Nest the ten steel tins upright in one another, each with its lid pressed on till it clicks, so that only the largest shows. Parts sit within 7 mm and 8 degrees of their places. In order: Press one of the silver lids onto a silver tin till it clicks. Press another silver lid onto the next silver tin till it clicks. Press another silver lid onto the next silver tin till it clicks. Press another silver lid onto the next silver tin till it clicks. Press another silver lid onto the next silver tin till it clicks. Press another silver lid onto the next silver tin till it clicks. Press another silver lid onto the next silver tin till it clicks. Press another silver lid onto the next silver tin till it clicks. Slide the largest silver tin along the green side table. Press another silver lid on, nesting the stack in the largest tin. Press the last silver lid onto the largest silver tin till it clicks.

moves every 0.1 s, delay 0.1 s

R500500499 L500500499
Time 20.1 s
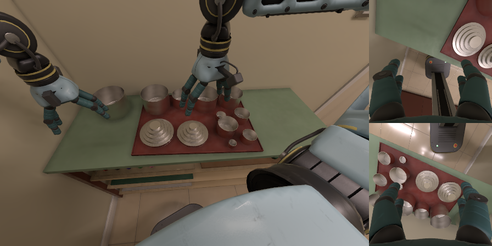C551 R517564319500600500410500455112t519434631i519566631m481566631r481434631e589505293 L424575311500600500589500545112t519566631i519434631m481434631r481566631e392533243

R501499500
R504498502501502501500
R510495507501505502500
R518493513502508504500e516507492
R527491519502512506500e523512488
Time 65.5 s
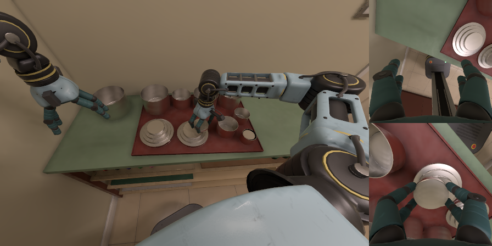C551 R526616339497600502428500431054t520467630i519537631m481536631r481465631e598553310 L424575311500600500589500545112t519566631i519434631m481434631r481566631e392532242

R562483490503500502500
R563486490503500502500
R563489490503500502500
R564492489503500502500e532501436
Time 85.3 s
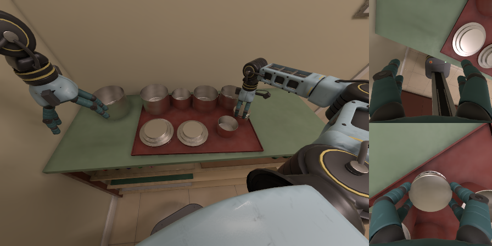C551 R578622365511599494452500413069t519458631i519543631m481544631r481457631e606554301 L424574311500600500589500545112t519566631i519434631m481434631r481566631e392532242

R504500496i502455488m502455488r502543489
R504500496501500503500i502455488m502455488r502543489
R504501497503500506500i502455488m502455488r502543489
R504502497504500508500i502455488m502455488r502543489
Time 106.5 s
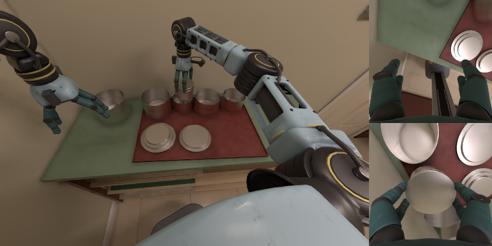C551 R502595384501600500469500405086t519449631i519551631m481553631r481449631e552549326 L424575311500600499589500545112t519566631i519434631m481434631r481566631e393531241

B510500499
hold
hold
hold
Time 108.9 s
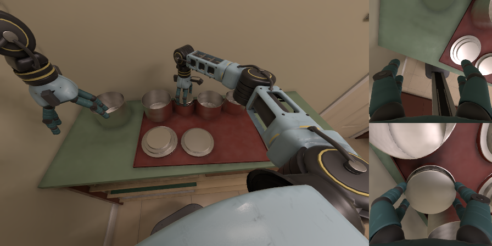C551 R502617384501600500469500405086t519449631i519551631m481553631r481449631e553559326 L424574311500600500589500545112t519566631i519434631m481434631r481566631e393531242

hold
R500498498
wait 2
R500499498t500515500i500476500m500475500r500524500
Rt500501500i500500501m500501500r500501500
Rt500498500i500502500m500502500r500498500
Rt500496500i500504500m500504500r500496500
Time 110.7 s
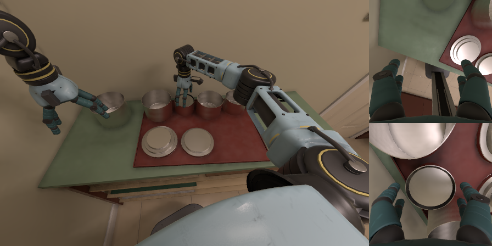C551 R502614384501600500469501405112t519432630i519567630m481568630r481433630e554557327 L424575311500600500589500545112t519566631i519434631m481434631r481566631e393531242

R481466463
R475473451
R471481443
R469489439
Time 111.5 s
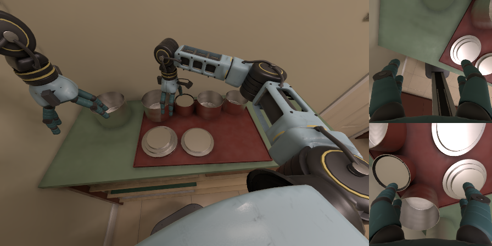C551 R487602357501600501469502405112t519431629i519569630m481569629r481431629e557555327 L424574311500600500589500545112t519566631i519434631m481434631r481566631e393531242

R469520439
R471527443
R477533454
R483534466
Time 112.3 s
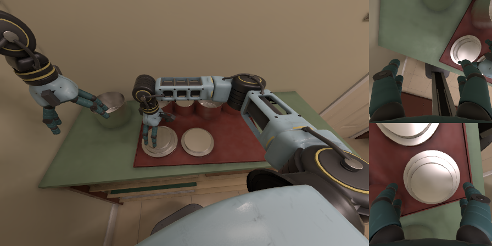C551 R472619329501600501469501405112t519431629i519569630m481569629r481431629e548564326 L424575311500600500589500545112t519566631i519434631m481434631r481566631e393531242

hold
hold
R501500499
hold
R501504499
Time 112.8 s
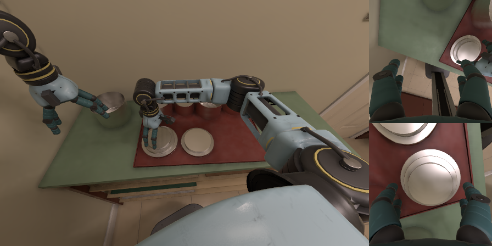C551 R472620329501600500469501405112t519431629i519569630m481569629r481431629e548564326 L424575311500600500589500545112t519566631i519434631m481434631r481566631e393531242

R502512500
R502519500
R502523500
R501521499
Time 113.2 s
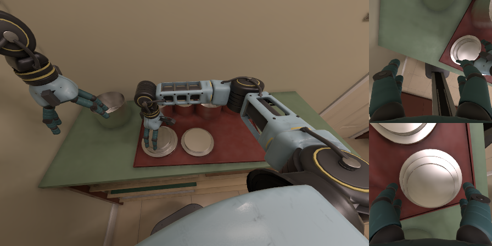C551 R472624329501600500469501405112t519431629i519569630m481569629r481431629e548566326 L424575311500600500589500545112t519566631i519434631m481434631r481566631e393531242

R501516499
R501511499
hold
hold
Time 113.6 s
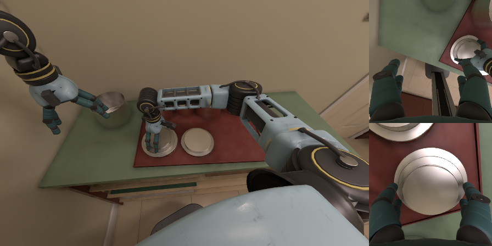C551 R472629329501600500469500405112t519431629i519569630m481569629r481431629e548568325 L424575311500600500589500545112t519566631i519434631m481434631r481566631e393531242

hold
hold
R500499499
hold
hold
R500499500
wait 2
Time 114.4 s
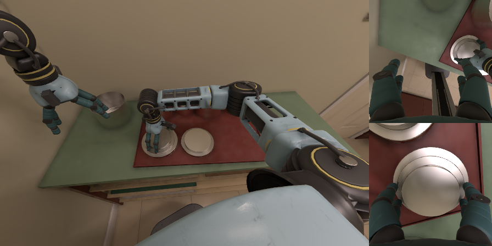C551 R472629329501600500469501405112t519431629i519569630m481569629r481431629e548568325 L424575311500600500589500545112t519566631i519434631m481434631r481566631e393531242

hold
Rt500505502i500494502m500495502r500506502
Rt500511502i500488502m500489502r500512502
Ri500489501
Rt500512500i500488500m500487500r500512500
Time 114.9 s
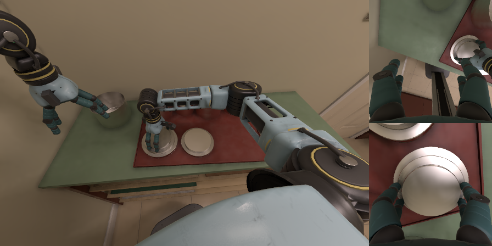C551 R472629329501600500469501405108t519438631i519562631m481563631r481438631e548568325 L424575311500600500589500545112t519566631i519434631m481434631r481566631e393531242

Rt500507503i500488504m500488504r500512504
Rt500519504i500469505m500469505r500530505
Rt500531504i500451502m500451502r500548502
Rt500532503i500450500m500450500r500550500
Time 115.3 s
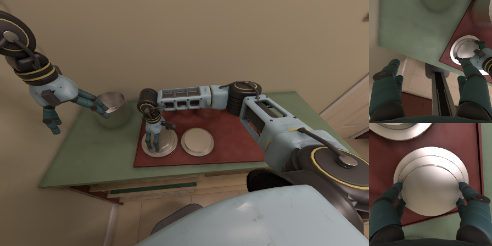C551 R472629329501600500469501405103t519441632i519560632m481560632r481440632e548568325 L424574311500600500589500545112t519566631i519434631m481434631r481566631e393531242

hold
R501498500
R501493499
R501484500
R502474501
R505463507500500501500
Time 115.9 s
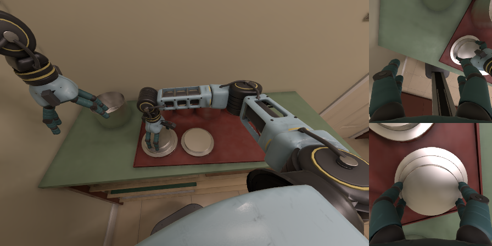C551 R472626329501600501469501405102t520441632i519560632m481560632r481440632e549566325 L424575311500600500589500545112t519566631i519434631m481434631r481566631e393531242

R509455514
R515453525
R521455534501500501500
R525460541501500502500
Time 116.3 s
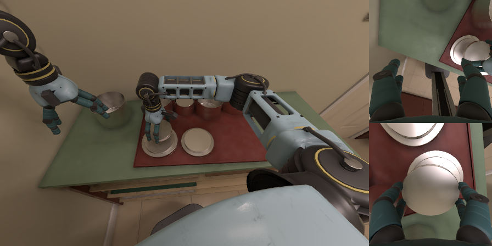C551 R475613335500600500469500405102t520441632i519560632m481560632r481440632e553560327 L424575311500600500589500545112t519566631i519434631m481434631r481566631e393531242

R528464545501500502500
R529470548501500502500
R531474550501500502500
R531479552501500502500
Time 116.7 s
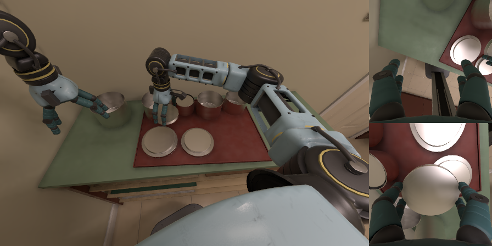C551 R482603347497600501469500405102t520441632i519560632m481560632r481440632e558557327 L424575311500600500589500545112t519566631i519434631m481434631r481566631e393531242

R532483554501500502500
R532489554501500502500
R533495554502500503500
R532506553
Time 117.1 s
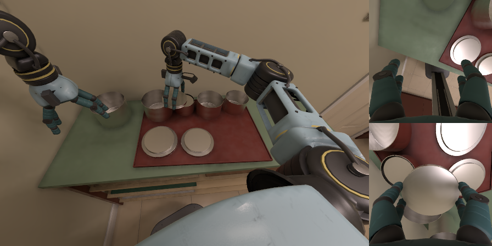C551 R493597367494600501470499405102t520441632i519560632m481560632r481440632e562554326 L424574311500600500589500545112t519566631i519434631m481434631r481566631e393531242

R530515550502500502500t498531502i501450499m501451500r501549499
R523525538i501450499m501451500r501549499
R516531525i501450499m501451499r501549499
R508529513i501450499m501451499r501549499
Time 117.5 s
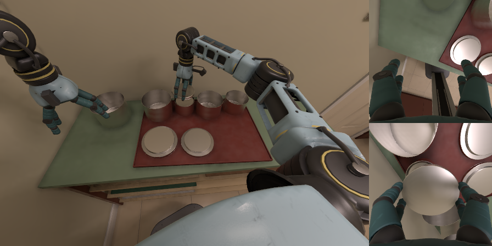C551 R502602382492600502470499405102t519441632i519560632m481560632r481440632e561555326 L424574311500600500589500545112t519566631i519434631m481434631r481566631e392531242

R504523505i501450499m501451499r501549499
R501514501i501450499m501451499r501549499
Ri501450499m501451499r501549499
Ri501450499m501451499r501549499
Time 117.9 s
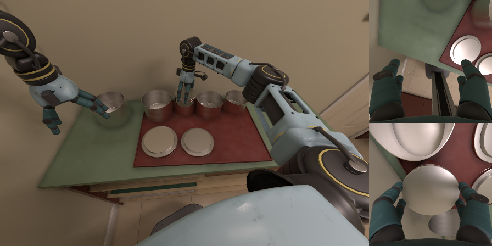C551 R504609384492600503470500405102t519441632i519560632m481560632r481440632e560558326 L424574311500600500589500545112t519566631i519434631m481434631r481566631e393531242

R500500498i502450499m502451499r502549499
R500499498501500501500i502450499m502451499r502549499
Ri502450499m502451499r502549499
Ri502450499m502451499r502549499
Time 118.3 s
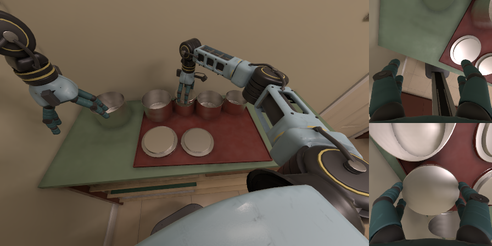C551 R504610384492600503470501405102t519441632i519560632m481560632r481440632e561558326 L424574311500600500589500545112t519566631i519434631m481434631r481566631e393531242

Ri502450499m502451499r502549499
Ri502450499m502451499r502549499
R500503499i502450499m502451499r502549499
R499510500499500499500i502450499m502451499r502549499
R498516500i502450499m502451499r502549499
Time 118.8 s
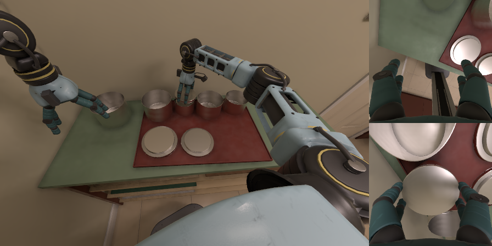C551 R504610384491600504470501405102t519441632i519560632m481560632r481440632e561558326 L424574311500600500589500545112t519566631i519434631m481434631r481566631e393531242

R498517499i502450499m502451499r502549499
R499514499i502450499m502451499r502549499
R500510498i502450499m502451499r502549499
R499506499i502450499m502451499r502549499
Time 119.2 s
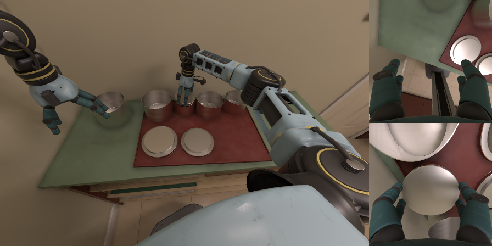C551 R503615385492600502470500405102t519441632i519560632m481560632r481440632e559560326 L424575311500600500589500545112t519566631i519434631m481434631r481566631e393531242

R498503499i502450499m502451499r502549499
R497501500i502450499m502451499r502549499
R496499500i502450499m502451499r502549499
R496499500500500499500i502450499m502451499r502549499
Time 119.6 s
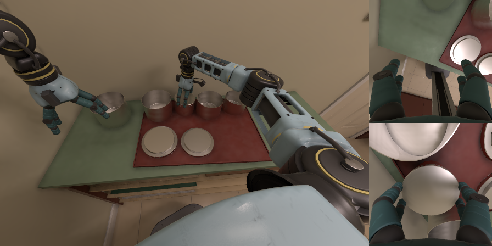C551 R502617385492600502470500405102t519441632i519560632m481560632r481440632e558561326 L424574311500600500589500545112t519566631i519434631m481434631r481566631e393531242

R496500500499500497500i502450499m502451499r502548499
R496502500498500495500i502450499m502451499r502548499
R496503500498500493500i502450499m502451499r502548499
R496503499499500494500i502450499m502451499r502548499
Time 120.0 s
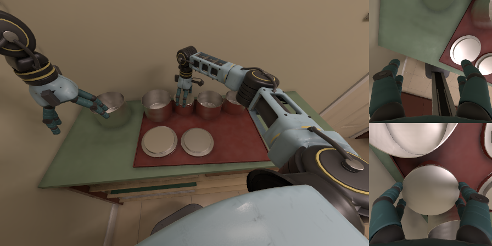C551 R501617385496600501470500405102t519441632i519560632m481560632r481440632e553560326 L424574311500600500589500545112t519566631i519434631m481434631r481566631e392531242

R498503499i502450499m502451499r502548499
R499503499500500498500i502450499m502452499r502548499
Rt498531502i502450499m502452499r502548499
Ri502450499m502452499r502548499
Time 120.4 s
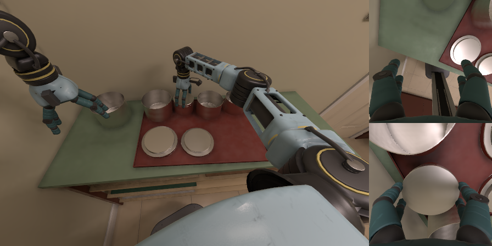C551 R501618385500600500470500405102t519441632i519560632m481560632r481440632e550560326 L424574311500600500589500545112t519566631i519434631m481434631r481566631e393531242

Ri502450499m502452499r502548499
Ri502450499m502452499r502548499
Ri502450499m502452499r502548499
R500500498i502450499m502452499r502548499
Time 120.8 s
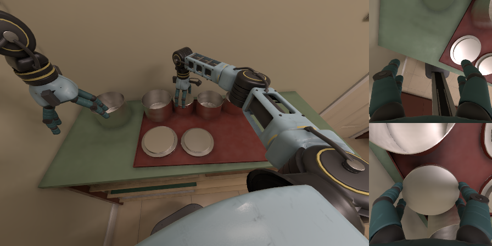C551 R501619385501600500470500405102t519441632i519560632m481560632r481440632e550560326 L424574311500600500589500545112t519566631i519434631m481434631r481566631e393531242

R501505498i502450499m502452499r502548499
R501510498i502450499m502452499r502548499
R501514499i502450499m502452500r502548499
R501517499i502450499m502452500r502549499
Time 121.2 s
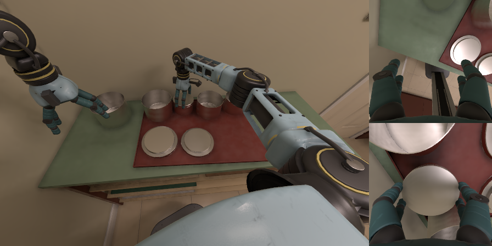C551 R501620386500600500470500405102t519441632i519560632m481560632r481440632e550561327 L424574311500600500589500545112t519566631i519434631m481434631r481566631e393531242

R501519499i502450499m502452500r502549499
R500519499t500531502i500451499m500451499
R500519499
R501518499
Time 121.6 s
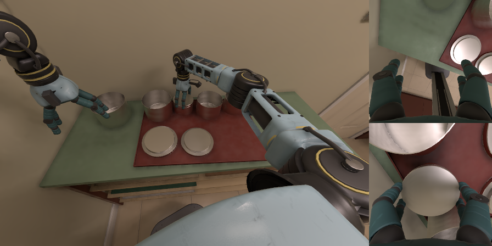C551 R500621387500600501470501405103t519441631i519560632m481560632r481440632e548562328 L424575312500600500589500545112t519566631i519434631m481434631r481566631e392532244

R501512499
R501506499
R501501500
R501497499
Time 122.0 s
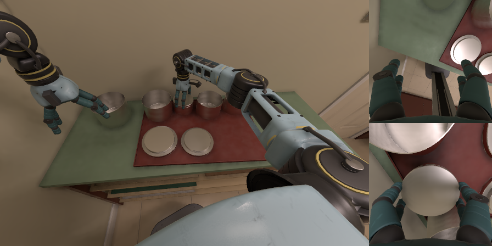C551 R500620387500600501470501405103t520441631i519560632m481560632r481440632e549561328 L424575312500600500589500545112t519566631i519434631m481434631r481566631e393532244

R501494499
R501490499
R501480498
R501467498
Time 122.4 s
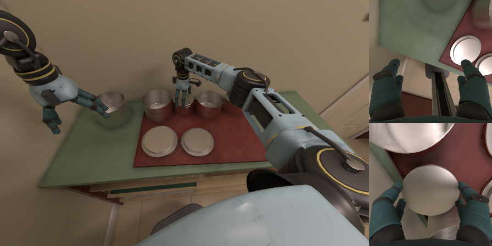C551 R501619385501600500470500405102t520441631i519559632m481560632r481440632e550560326 L424574311500600500589500545112t519566631i519434631m481434631r481566631e393531242

R500452497
R500441497
R500431497
R503429497
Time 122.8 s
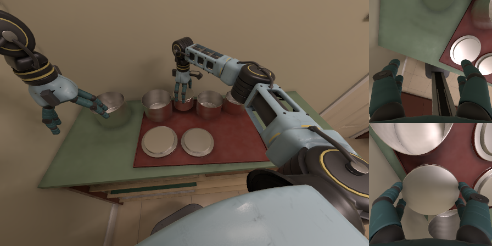C551 R501605385500600500470500405102t520441631i519559632m481560632r481440632e551553327 L424574311500600500589500545112t519566631i519434631m481434631r481566631e393531242

R519437498
R538450498
R557466499
R567479500
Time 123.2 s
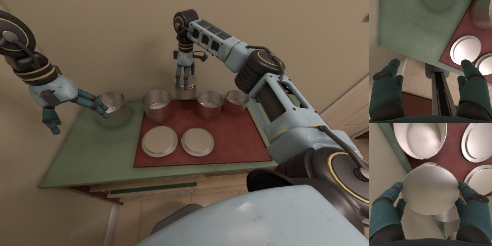C551 R508586385500600500470500405102t520441631i519559632m481560632r481440632e557546326 L425574311500600500589500545112t519566631i519434631m481434631r481566631e393531242

R572488500
R573493500
R572496500
R572499499
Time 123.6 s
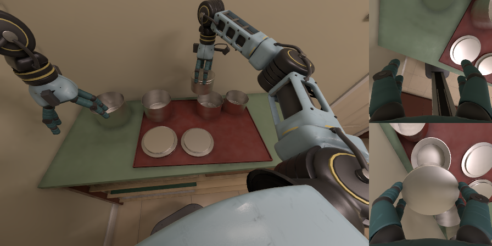C551 R530583386500600500470500405102t520441631i519559632m481560632r481440632e573547323 L424574311500600500589500545112t519566631i519434631m481434631r481566631e392531242

R572502499
R572505499
R571509500
R568513500
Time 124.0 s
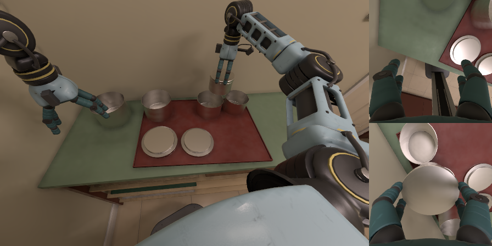C551 R553584387500600500470500405102t520441631i519559632m481560632r481440632e586548318 L424574311500600500589500545112t519566631i519434631m481434631r481566631e392531242

R559517500
R548519499
R532519498
R518516498
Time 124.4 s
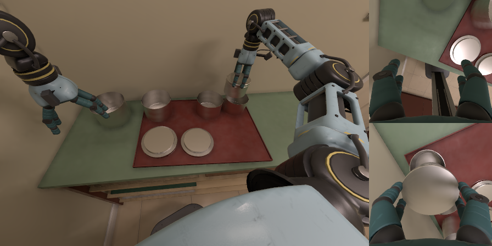C551 R571590387500600500470500405102t520441631i519559632m481560632r481440632e592550314 L424574311500600500589500545112t519566631i519434631m481434631r481566631e392531242

R508510498
hold
hold
hold
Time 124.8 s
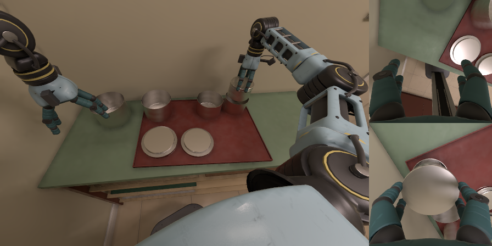C551 R575595387500600500470500405102t520441631i519559632m481560632r481440632e593551313 L424574311500600500589500545112t519566631i519434631m481434631r481566631e392531242

hold
hold
hold
R499496497
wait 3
R499500498
R499506499e498499501
R499515499
